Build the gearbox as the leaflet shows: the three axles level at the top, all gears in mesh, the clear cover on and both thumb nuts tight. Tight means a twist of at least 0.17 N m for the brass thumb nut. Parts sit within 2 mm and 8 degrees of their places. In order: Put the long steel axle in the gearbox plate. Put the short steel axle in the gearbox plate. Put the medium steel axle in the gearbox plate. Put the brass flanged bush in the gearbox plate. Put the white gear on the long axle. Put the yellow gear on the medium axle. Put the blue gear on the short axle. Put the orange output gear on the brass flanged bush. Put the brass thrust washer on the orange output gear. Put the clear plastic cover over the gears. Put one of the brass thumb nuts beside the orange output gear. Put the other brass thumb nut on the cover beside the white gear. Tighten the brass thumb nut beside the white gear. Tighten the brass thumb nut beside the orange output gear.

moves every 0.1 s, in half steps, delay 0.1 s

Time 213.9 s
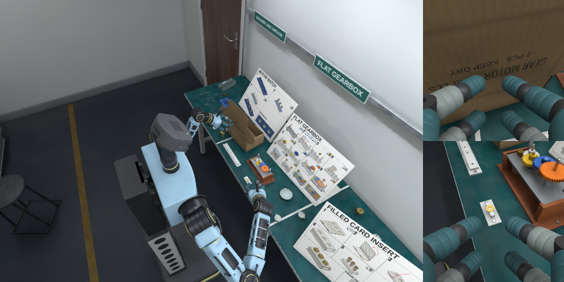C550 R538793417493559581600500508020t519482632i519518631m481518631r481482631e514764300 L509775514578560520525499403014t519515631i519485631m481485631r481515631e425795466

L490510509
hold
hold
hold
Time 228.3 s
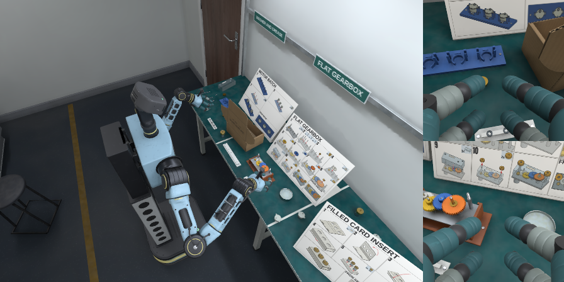C550 R550776418558562553568499426020t519482631i519518631m481518631r481482631e467764336 L481777562577560520526499403014t519515631i519485631m481485631r481515631e397795512

B519509540
B524513553
B527515558
B525514555
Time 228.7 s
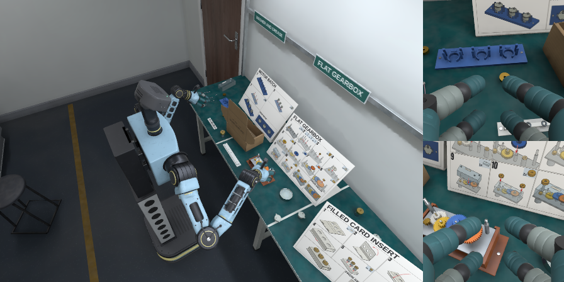C550 R557777437552562559575500434020t519482631i519518631m481518631r481482631e482764348 L473776574575560528536500407014t519515631i519485631m481485631r481515631e394795517

B519511542
B511506523
hold
hold
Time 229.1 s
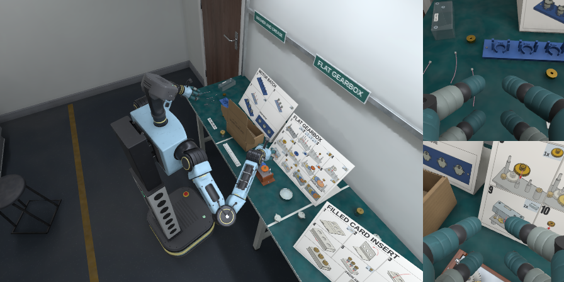C550 R561777465544562565583500444020t519482631i519518631m481518631r481482631e498764366 L461777590571560537547499412014t519515631i519485631m481485631r481515631e390795522

hold
hold
hold
hold
